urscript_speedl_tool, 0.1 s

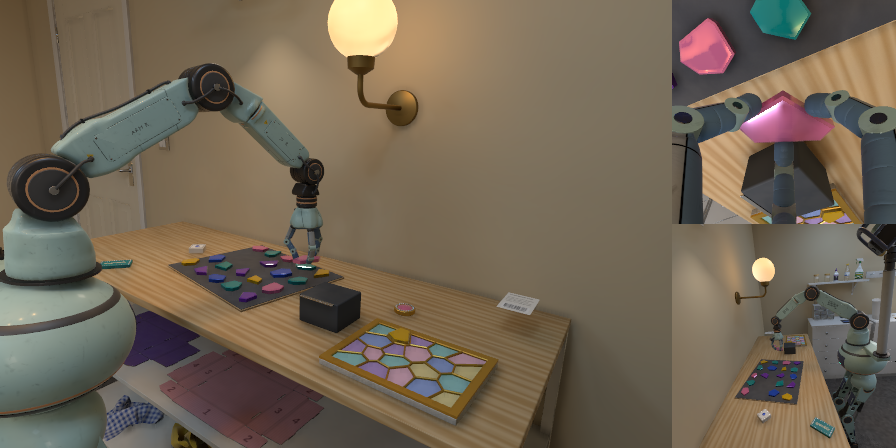R -78 377 1175, 0 100 0, 99 0 -15, 40, tips 0 -29 146, 24 13 146, -24 14 146. Base. Camera 493, 1 23 97, 100 -2 0

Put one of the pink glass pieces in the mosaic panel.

speedl(in_tool([-0.171, 0.226, 0.001, -0.06, 0.00, 0.44]), a=5)
rq_move(208)
set_thumb([0.000, 0.000, 0.000])
set_index([0.000, 0.000, 0.000])
set_middle([0.000, 0.000, 0.000])
set_base([0.000, 0.000, 0.00])
